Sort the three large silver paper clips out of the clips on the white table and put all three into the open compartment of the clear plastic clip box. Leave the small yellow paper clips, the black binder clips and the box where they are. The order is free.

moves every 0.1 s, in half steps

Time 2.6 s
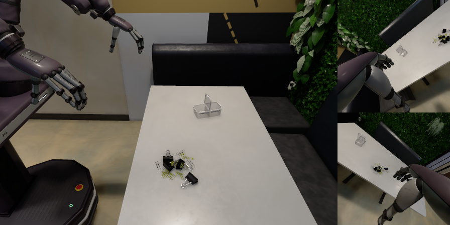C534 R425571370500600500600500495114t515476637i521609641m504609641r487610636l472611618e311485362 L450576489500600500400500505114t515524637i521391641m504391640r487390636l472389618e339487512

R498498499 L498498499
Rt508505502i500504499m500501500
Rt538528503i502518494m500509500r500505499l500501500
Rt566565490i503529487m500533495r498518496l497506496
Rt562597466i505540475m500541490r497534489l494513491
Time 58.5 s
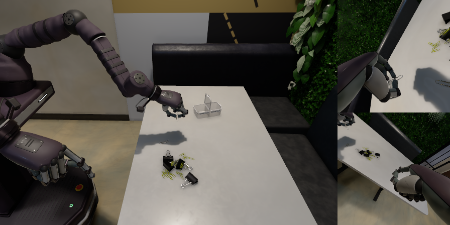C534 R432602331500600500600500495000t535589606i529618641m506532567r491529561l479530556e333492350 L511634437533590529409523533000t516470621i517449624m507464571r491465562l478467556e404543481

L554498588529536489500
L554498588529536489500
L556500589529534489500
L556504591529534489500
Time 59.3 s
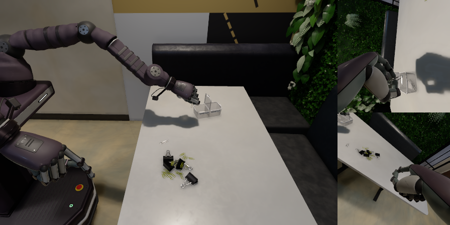C534 R432602331500600500600500495000t535589606i529618641m506532567r491529561l479530556e333492350 L532635467555574538430516570000t516470621i517449624m507464571r491465562l478467556e406559499

L528504548e499550521
Le501532509
L505500510501500498500
Lt500498499i500503499
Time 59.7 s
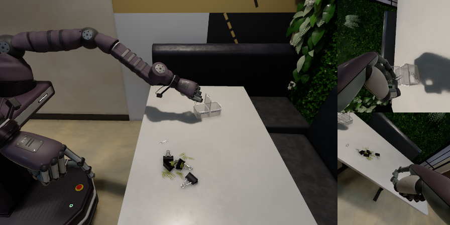C534 R432602331500600500600500495000t535589606i529618641m506532567r491529561l479530556e333492350 L536636473556573538432515572000t516470621i517449624m507464571r491465562l478467556e406565502

Lr500501501
Lm500500501l500500501
Li501504498
hold
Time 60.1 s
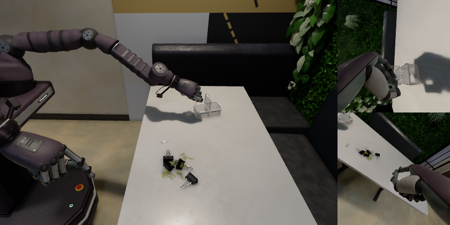C534 R432602331500600500600500495000t535589606i529618641m506532567r491529561l479530556e333492350 L536636473557573538432515572000t516470621i517449624m507465571r491466563l478467556e406565502

hold
hold
L496498499
hold
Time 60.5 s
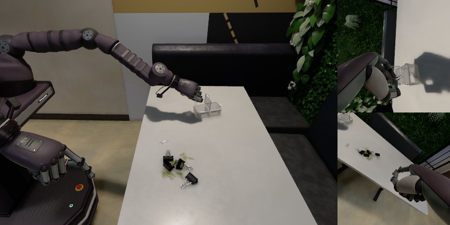C534 R432602331500600500600500495000t535589606i529618641m506532567r491529561l479530556e333492350 L536636473557573538432515572000t516470621i517449624m507464572r491466563l478467557e406565502

L496498499
hold
hold
L508514503
L516530503
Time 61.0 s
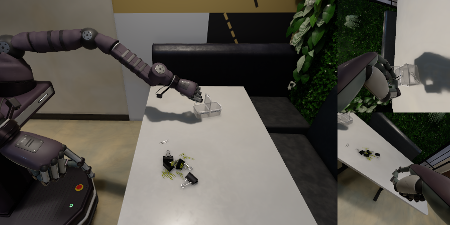C534 R432602331500600500600500495000t535589606i529618641m506532567r491529561l479530556e333492350 L536636472557573538432515572000t516470621i517449624m507464572r491466563l478467557e406566502

L518542504500498500500e505568474
L516536503e499564478
L508524503
hold
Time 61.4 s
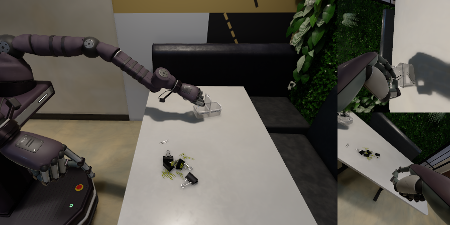C534 R432602331500600500600500495000t535589606i529618641m506532567r491529561l479530556e333492350 L539643473556573539431515571000t516470621i517449624m507464572r491466563l478467557e407575498

hold
L497500501
hold
hold
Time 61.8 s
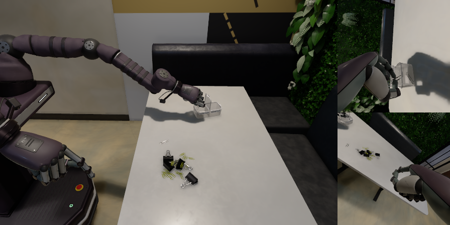C534 R432602331500600500600500495000t535589606i529618641m506532567r491529561l479530556e333492350 L539643473556573539431515571000t516470621i517449624m507464572r491466563l478467557e407576498

hold
hold
L497498503
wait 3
Li500503498
Lt500499500i500501500
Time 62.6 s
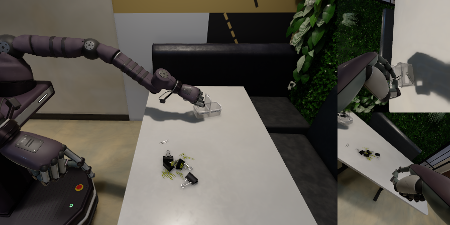C534 R432602331500600500600500495000t535589606i529618641m506532567r491529561l479530556e333492350 L539643473556573539431515571000t516470621i517449624m507464572r491466563l478467557e407576498

Lt500501500i500499500
Lt500504500i500497500
Lt499506501i499494500
Lt500505500i499492499m500500504r500501503l500501503
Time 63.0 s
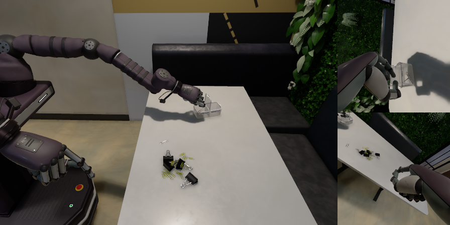C534 R432602331500600500600500495000t535589606i529618641m506532567r491529561l479530556e333492350 L539643473556573539431515571003t516473621i517446624m507464572r491466563l478467557e407576498

Lm500501506r500501505l500501504
Lm500500506r500501506l500501504
Lm499500504l500501503
hold
